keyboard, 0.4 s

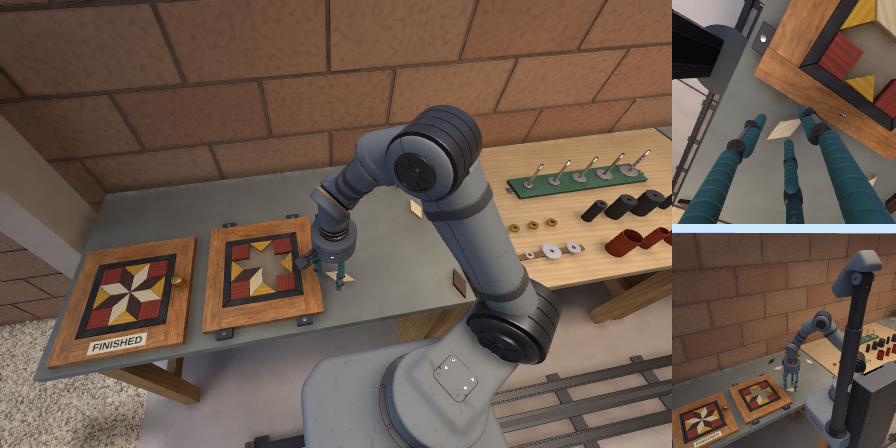R -8 711 385, -2 100 0, -100 -2 9, 56. Base. Head -10 52. Camera 768, 0 79 62, 100 0 0

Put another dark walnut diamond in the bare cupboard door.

> d108 w1 q3
